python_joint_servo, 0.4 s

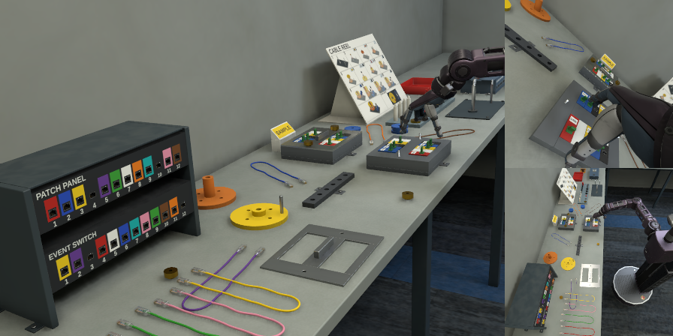R joints 94 88 -99 95 73 -52 29, 470 -478 102, 0 0 -100, 97 -26 0, 81, tips 12 -11 103, 20 89 104, 5 89 105, -9 34 55, -18 33 50. Torso joints 644. Base. Camera 260 1039 529, 40 -86 -32, -91 -40 -8
arm.servo_j([1.649, 1.528, -1.731, 1.661, 1.271, -0.906, 0.504])
arm.gripper.move(0.081)
arm.move_thumb(0.012, -0.011, 0.103)
arm.move_index(0.020, 0.089, 0.104)
arm.move_middle(0.005, 0.089, 0.105)
arm.move_ring(-0.009, 0.034, 0.055)
arm.move_little(-0.018, 0.033, 0.050)
torso.move(0.644)
base.move(0.000, 0.000, 0.000)

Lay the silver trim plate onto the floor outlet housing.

arm.servo_j([1.656, 1.510, -1.713, 1.725, 1.230, -0.952, 0.582])
arm.gripper.move(0.059)
arm.move_thumb(0.012, 0.005, 0.104)
arm.move_index(0.020, 0.076, 0.105)
arm.move_middle(0.005, 0.076, 0.105)
arm.move_little(-0.017, 0.033, 0.049)
